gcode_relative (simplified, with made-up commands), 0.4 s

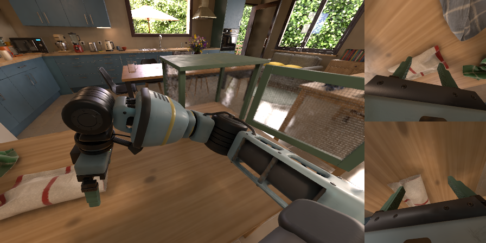R 483 83 903, 4 26 -96, -99 16 1, 110. L 517 371 938, 12 -15 -98, 77 64 -1, 66. Base. Head -25 35. Camera 227 -37 1215, 74 -35 -57, -42 -91 0

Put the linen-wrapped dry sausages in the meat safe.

M100 (base) 65.7 57.7 2.1
